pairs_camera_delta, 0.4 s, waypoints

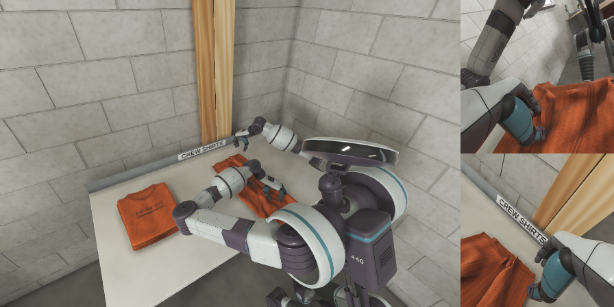R 75 -46 1523, -2 79 61, -74 -43 52, 52, tips 22 22 153, 29 94 155, 6 94 154. L 265 264 1256, 18 80 57, -96 1 29, 33, tips 21 -30 153, 30 -84 155, 6 -84 154. Base. Camera 1004, 2 -79 -61

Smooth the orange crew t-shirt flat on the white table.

R: position x=+0 y=+0 z=+0 grip=-1 thumb thumb_x=+0 thumb_y=+1 thumb_z=+0 index index_x=+0 index_y=-1 index_z=+0 middle middle_x=+0 middle_y=+0 middle_z=+0 | L: position x=+5 y=+1 z=+0 rotation rx=+0.4 ry=-1.1 rz=+1.0 grip=+15 thumb thumb_x=+0 thumb_y=+10 thumb_z=+0 index index_x=+0 index_y=-6 index_z=+0 middle middle_x=+0 middle_y=-7 middle_z=+0 | base forward=+0 left=+0 turn_left=+0.0
